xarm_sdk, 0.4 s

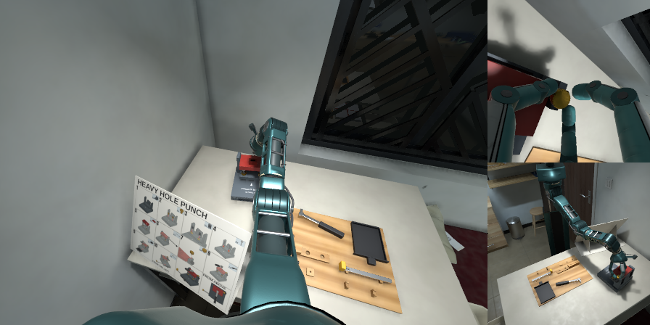R 685 306 157, 56 -3 -83, 37 -89 28, 26, tips 0 -24 153, 12 7 148, -22 13 152. Base. Head 34 46. Camera 97 45 742, 58 39 -71, 56 -83 0
arm.set_servo_cartesian([685.3, 306.0, 156.6, 161.1, -28.9, 31.9])
arm.set_gripper_position(150)
arm.move_thumb(0.0, -24.4, 152.6)
arm.move_index(12.0, 6.9, 148.0)
arm.move_middle(-22.3, 12.9, 152.3)
base.move(0.0, 0.0, 0.0)
head.move(34.1, 45.5)

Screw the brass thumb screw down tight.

arm.set_servo_cartesian([684.6, 310.7, 156.0, 161.4, -29.1, 65.1])
arm.set_gripper_position(181)
arm.move_thumb(0.0, -25.0, 152.7)
arm.move_index(20.0, 11.9, 152.0)
arm.move_middle(-21.2, 11.8, 152.3)
